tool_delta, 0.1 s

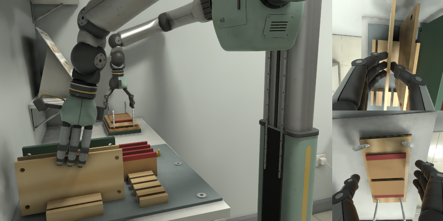R -243 268 1432, -2 100 0, 95 2 32, 116, tips 0 -70 145, 23 64 147, 0 64 147, -23 64 147. L -227 240 634, -24 97 -8, -30 0 95, 1, tips 0 12 145, 23 -7 147, 0 -7 147, -23 -7 146. Base. Camera 1236, -1 21 98, 100 3 0

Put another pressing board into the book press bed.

R497501466500499498502t500501500i500502500m500503500r500502500 L505500481500500500499t500474486i500512494m500513493r500512494 B500500500
